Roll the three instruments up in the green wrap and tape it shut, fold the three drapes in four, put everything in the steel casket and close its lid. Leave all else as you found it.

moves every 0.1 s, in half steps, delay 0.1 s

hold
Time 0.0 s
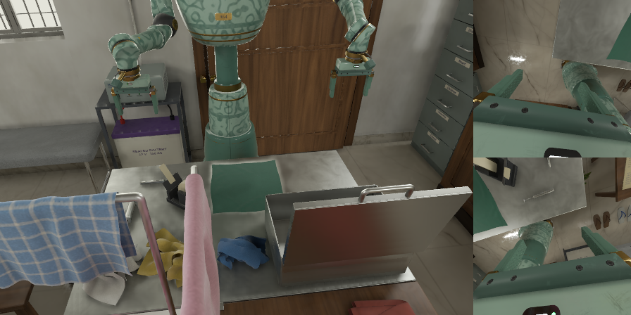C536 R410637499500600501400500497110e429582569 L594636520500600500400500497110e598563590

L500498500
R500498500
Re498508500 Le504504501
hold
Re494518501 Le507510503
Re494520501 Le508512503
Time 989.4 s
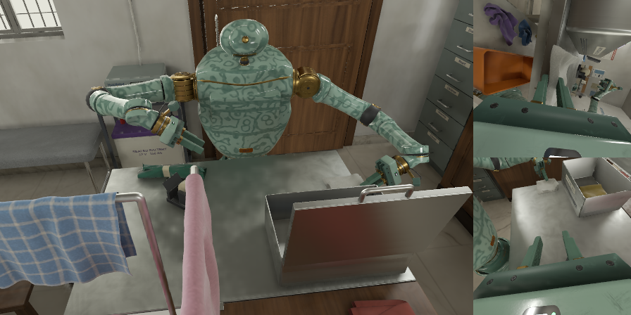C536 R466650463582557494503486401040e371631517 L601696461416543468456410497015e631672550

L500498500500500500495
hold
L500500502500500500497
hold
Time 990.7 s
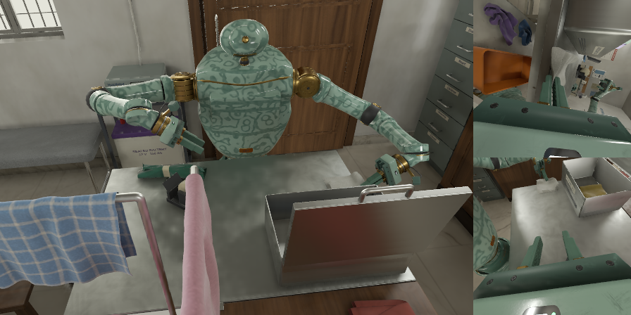C536 R466650463582557494503486401040e371631517 L600694461416544468455411497004e632672550

L490466497501498494500
L492466497501498494500
L490464497499500494500
L483460496499500490500
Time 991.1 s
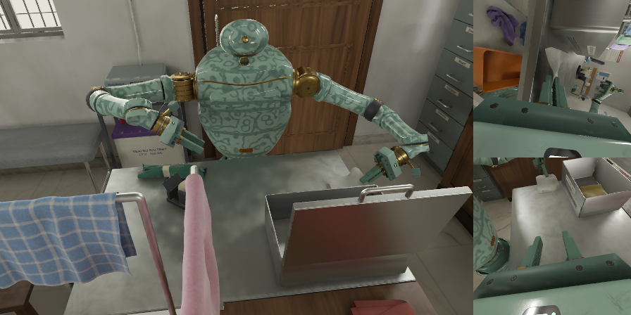C536 R466650463582557494503486401040e371631517 L598688461418548467451413495004e634667550

L477458497502500486500
L475456498501500482500
L475454496501500482500
L475454496502500484500
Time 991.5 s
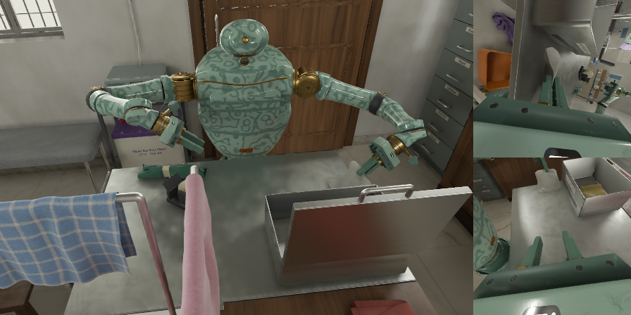C536 R466650463582557494503486401040e371631517 L594679460424556468442419495004e637659549

L475454496501500482500
L471450496501500480500
L467446495501498480500
L465444493501498478500
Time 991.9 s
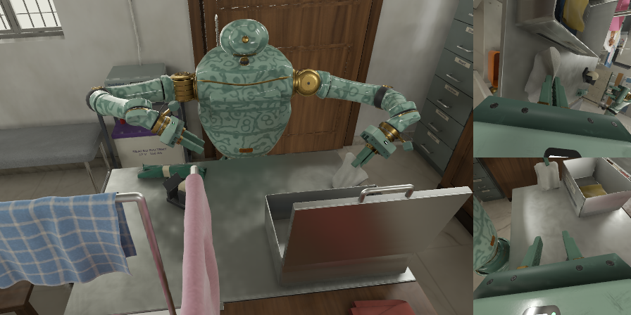C536 R466650463582557494503486401040e371631517 L587668458434569469429430494004e638650544

L465442493501498478500
L465440493501498478500
L465442493501500480500
L466444491501500482500
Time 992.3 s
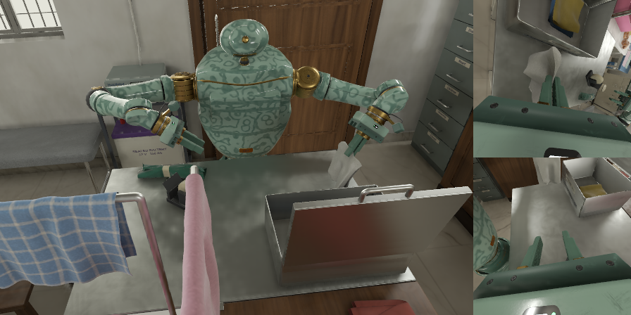C536 R466650463582557494503486401040e371631517 L579655457448579469418443492004e636649532

L470444488502500486500
L470444488500500488500
L470446488500500488500
L470446488500500488500
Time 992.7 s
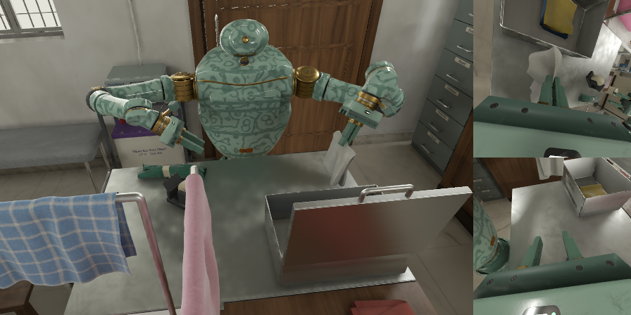C536 R466650463582557494503486401040e371631517 L572644454457585470412453492004e630643517

L470446488500500488500
L470446488500500488500
L472450490500498488500
L483468494
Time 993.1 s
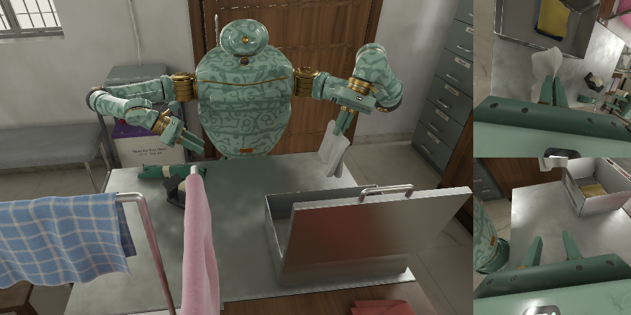C536 R466650463582557494503486401040e371631517 L566632451465589471408461491004e624632507

L494488499
hold
hold
hold
